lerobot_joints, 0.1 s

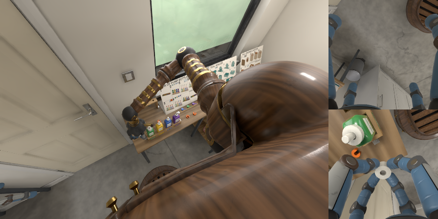R joints 32 85 -122 125 65 -67 -2, 455 -68 963, 0 1 -100, -20 98 1, 27, tips 0 -24 179, 23 0 179, 0 23 179, -24 0 178. L joints -74 -66 102 137 81 -115 117, 366 515 1193, 0 0 -100, 0 -100 0, 195, tips 0 110 179, 110 0 179, 0 -110 179, -110 0 179. Torso joints 504. Base. Head -35 55. Camera 94 -38 1738, 47 -33 -82, -57 -82 0
{"right_j1.pos": 32.2, "right_j2.pos": 84.8, "right_j3.pos": -122.1, "right_j4.pos": 125.1, "right_j5.pos": 65.5, "right_j6.pos": -67.1, "right_j7.pos": -2.3, "right_grip.pos": 14, "right_thumb_x.pos": 0.0, "right_thumb_y.pos": -23.6, "right_thumb_z.pos": 178.8, "right_index_x.pos": 23.3, "right_index_y.pos": -0.1, "right_index_z.pos": 178.7, "right_middle_x.pos": 0.1, "right_middle_y.pos": 22.9, "right_middle_z.pos": 179.3, "right_ring_x.pos": -23.7, "right_ring_y.pos": -0.2, "right_ring_z.pos": 178.2, "left_j1.pos": -74.4, "left_j2.pos": -65.9, "left_j3.pos": 101.9, "left_j4.pos": 137.2, "left_j5.pos": 81.2, "left_j6.pos": -115.2, "left_j7.pos": 117.1, "left_grip.pos": 100, "left_thumb_x.pos": 0.0, "left_thumb_y.pos": 109.8, "left_thumb_z.pos": 178.8, "left_index_x.pos": 109.8, "left_index_y.pos": 0.0, "left_index_z.pos": 178.8, "left_middle_x.pos": 0.0, "left_middle_y.pos": -109.8, "left_middle_z.pos": 178.8, "left_ring_x.pos": -109.8, "left_ring_y.pos": 0.0, "left_ring_z.pos": 178.8, "t1.pos": 504.3, "forward.pos": 0.0, "left.pos": 0.0, "turn_left.pos": 0.0, "pan.pos": -34.8, "tilt.pos": 55.2}

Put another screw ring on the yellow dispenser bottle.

{"right_j1.pos": 32.3, "right_j2.pos": 90.3, "right_j3.pos": -123.3, "right_j4.pos": 127.0, "right_j5.pos": 68.9, "right_j6.pos": -63.4, "right_j7.pos": -23.6, "right_grip.pos": 6, "right_thumb_x.pos": 0.0, "right_thumb_y.pos": -15.4, "right_thumb_z.pos": 174.9, "right_index_x.pos": 11.5, "right_index_y.pos": -0.1, "right_index_z.pos": 172.8, "right_middle_x.pos": 0.8, "right_middle_y.pos": 9.6, "right_middle_z.pos": 172.9, "right_ring_x.pos": -13.6, "right_ring_y.pos": 0.6, "right_ring_z.pos": 172.9, "left_j1.pos": -74.4, "left_j2.pos": -66.0, "left_j3.pos": 102.0, "left_j4.pos": 137.2, "left_j5.pos": 81.3, "left_j6.pos": -115.2, "left_j7.pos": 117.1, "left_grip.pos": 100, "left_thumb_x.pos": 0.0, "left_thumb_y.pos": 109.8, "left_thumb_z.pos": 178.8, "left_index_x.pos": 109.8, "left_index_y.pos": 0.0, "left_index_z.pos": 178.8, "left_middle_x.pos": 0.0, "left_middle_y.pos": -109.8, "left_middle_z.pos": 178.8, "left_ring_x.pos": -109.8, "left_ring_y.pos": 0.0, "left_ring_z.pos": 178.8, "t1.pos": 503.6, "forward.pos": 0.1, "left.pos": -0.1, "turn_left.pos": 0.0, "pan.pos": -34.8, "tilt.pos": 55.2}
